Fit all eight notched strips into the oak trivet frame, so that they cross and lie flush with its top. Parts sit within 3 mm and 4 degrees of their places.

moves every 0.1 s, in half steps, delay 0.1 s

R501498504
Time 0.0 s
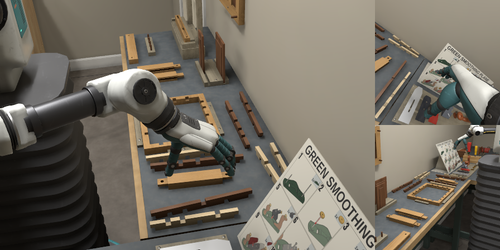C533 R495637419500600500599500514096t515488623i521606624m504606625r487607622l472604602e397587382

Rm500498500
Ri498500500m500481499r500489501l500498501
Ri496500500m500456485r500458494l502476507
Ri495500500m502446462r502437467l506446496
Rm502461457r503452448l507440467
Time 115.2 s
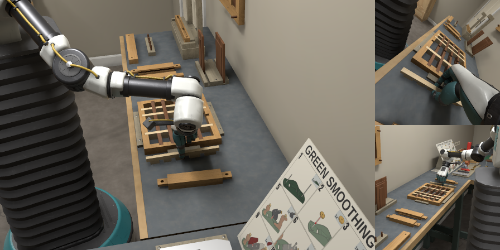C533 R482693508499600500485500599001t515535624i516557625m506544571r490540563l479539557e417620505

R497462505t502512496m500500497r500500497l500500498
R495442511m500500497r500500497l500500498
R492442531
R489458564502500500500m500500497r500501497l500501498
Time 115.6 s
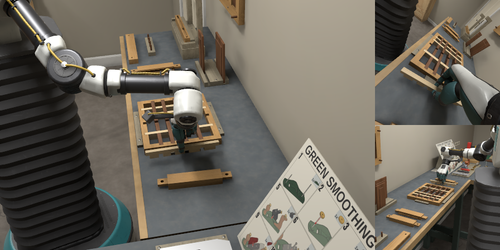C533 R482685509500600500485500599000t515535624i516557625m506544567r490540559l479540554e412618498

R483478597
R482490620502500498500m500500497l500501498
R480496630504502497500r499501499
R480498630
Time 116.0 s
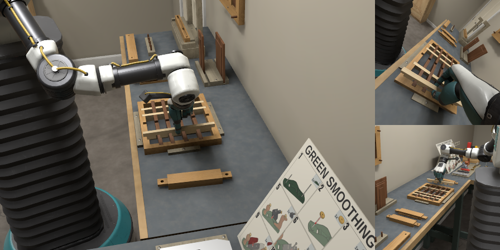C533 R479682529501600501485500599000t515535624i516557625m506544564r490541557l479541552e407624500

R482500616m500501499r500502499l500501499
R487504593502500500500
R492510560
R496514531502500498500
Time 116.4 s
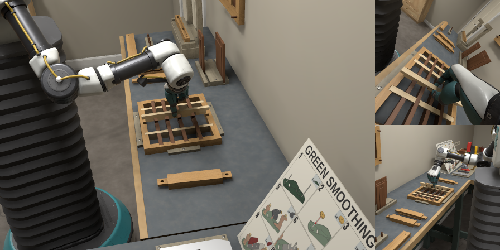C533 R476683551501600502485498599001t515535624i516557625m506545563r490543556l478542551e405633510

R497512510
R496506503
hold
hold
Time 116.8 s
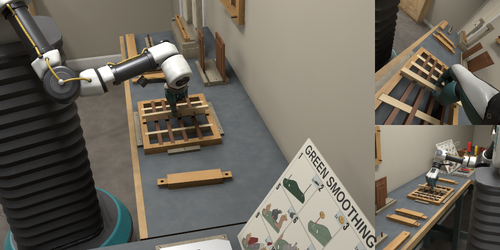C533 R476685553502600503485498599001t515535624i516557625m506545563r490543556l478542551e405635512

hold
Rr499500500l501499502
hold
hold
Rl501499501
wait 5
R500498500498502500500
R502500502496504501500
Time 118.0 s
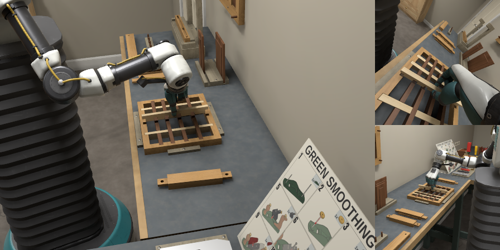C533 R476685553502600503485498599001t515535624i516557625m506545563r490543556l479540553e405635512

R500504502496504501500
R500508502
R498510500
R498508500
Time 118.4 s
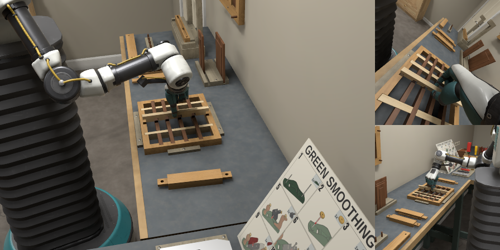C533 R476687553501600501488500599001t515535624i516557625m506545563r490543556l479540553e405635513

R498506500
R498508502
R498508502
R498508502
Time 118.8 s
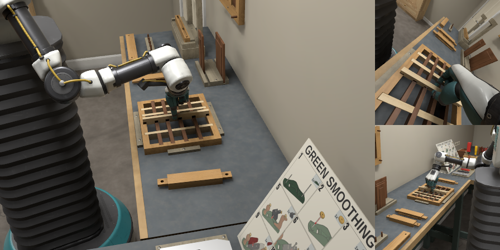C533 R476689553501600501488500599001t515535624i516557625m507545563r490543556l479540553e404636514

R498508502
R498508502
R498508500
R498506500
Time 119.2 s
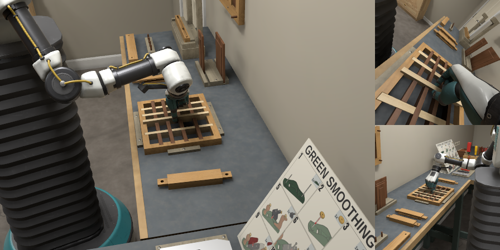C533 R476692553501600501488500599001t515535624i516557625m506545563r490543556l479540553e404637515

R498506500
R498508502
R498506502
hold
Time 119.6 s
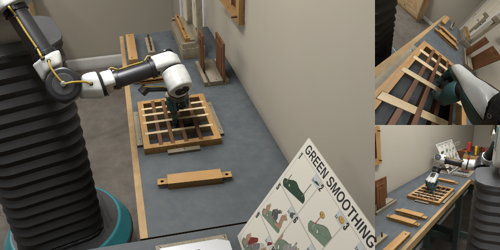C533 R476693553501600501488500599001t515535624i516557625m507545563r490543556l479540553e404637516

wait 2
R498498500t501506498i501494498l500499501
R498496500t499500500i500499500l500500501
Rt500498500i500502500l500501500
R498496502t500496500i499504500l500501500
Rt500490500i499512500m500500502r500499502l501500501
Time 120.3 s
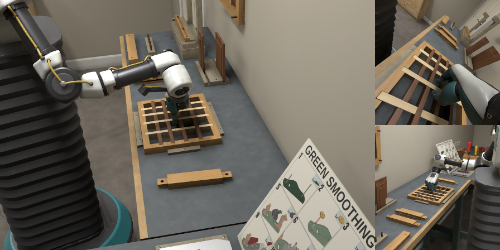C533 R476693553501600501488500599004t515533624i516559625m507545563r490543556l478540553e404637516

R498494502t500478501i499524500m500500504r500498504l501499504
R498486500t500477500i499525500m500500505r500499503
R498474500t500484500i500516500m500500506r500499506l500499504
R496450501m500500505l501499502
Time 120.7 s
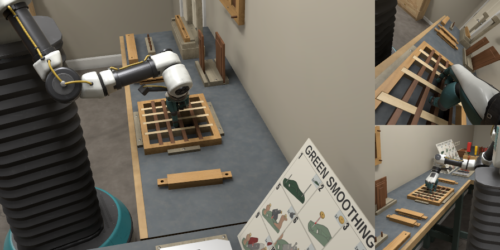C533 R476692553501600500488500599039t515511625i515584626m507545568r490541560l478539556e404636515

R492430501m500499505r500499505l501500502
R480418499r500500502
R465416495l500500501
R450416491r500500501l500500501
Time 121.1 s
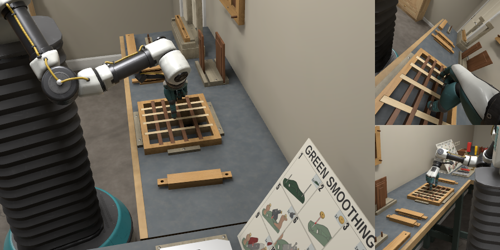C533 R474678553502600500488500599044t515506624i515587626m507544574r490540565l479539559e403631504

R440420490
R440438492
R447458495
R465478499
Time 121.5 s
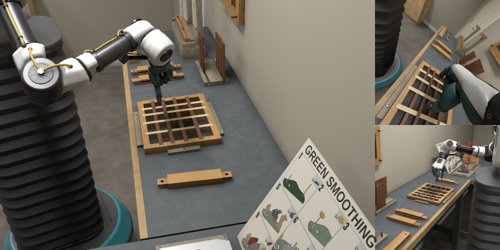C533 R462664551502600500488500599044t515506624i515587626m507544574r490540566l479539560e399613485

R482492500
Rm500500501
R500498502
hold
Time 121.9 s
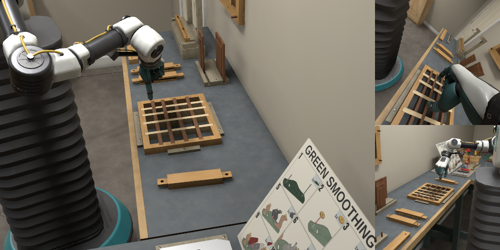C533 R459663550502600500488500599044t515506624i515587626m506544574r490540566l479539560e399608482

hold
hold
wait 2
R501500504
hold
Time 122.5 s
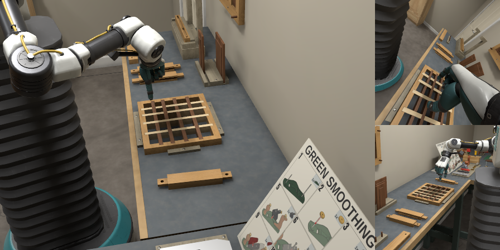C533 R459662550502600501488500599044t515506624i515587626m506544575r490540566l479539560e399609482

hold
hold
hold
hold
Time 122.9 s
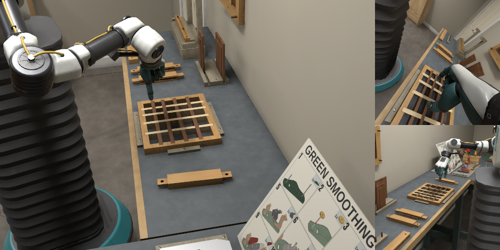C533 R459663550501600501488500599044t515506624i515587626m506544575r490540566l479539560e399609482

hold
hold
hold
hold
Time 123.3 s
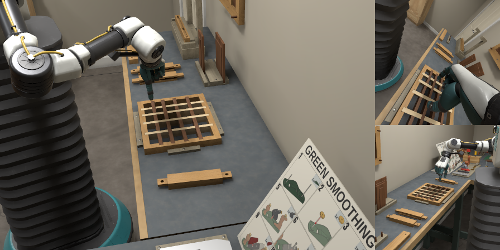C533 R459663550502600501488500599044t515506624i515587626m506544575r490540566l479539560e399609482

hold
hold
hold
hold
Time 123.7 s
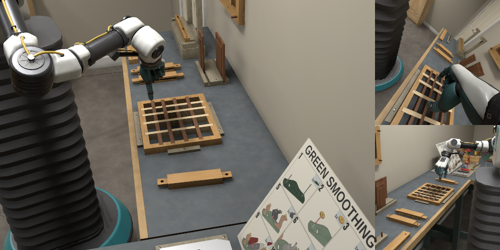C533 R459663550502600501488500599044t515506624i515587626m506544575r490540566l479539560e399609482

done
